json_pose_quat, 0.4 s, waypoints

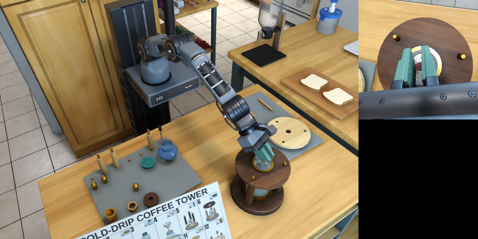R 802 50 1084, 67 22 -71, 32 -95 1, 13. Base. Camera 1201 -455 1837, -65 32 -69, 50 86 -7
{"arm": {"position": [0.802, 0.050, 1.084], "rotation": [0.055, -0.913, -0.152, -0.374], "gripper": 0.013}, "base": [0.000, 0.000, 0.000]}

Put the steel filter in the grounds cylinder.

{"arm": {"position": [0.802, 0.050, 1.083], "rotation": [0.061, -0.912, -0.150, -0.376], "gripper": 0.028}, "base": [0.000, 0.000, -0.001]}
